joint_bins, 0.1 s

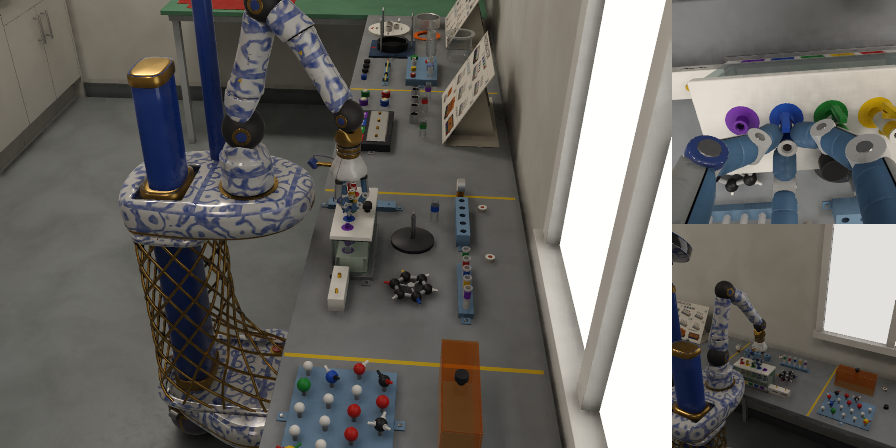R joints -8 8 -25 138 7 36 -80, 340 -79 177, 0 1 -100, 55 84 1, 8, tips 0 -10 147, 12 7 146, -11 7 147. Torso joints 583. Base. Camera 520 -1665 1173, -11 83 -55, 99 12 -1

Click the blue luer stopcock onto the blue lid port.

128 128 128 128 128 128 128 0 128 128 128 128 128 128 128 128 128 128 128 128 128
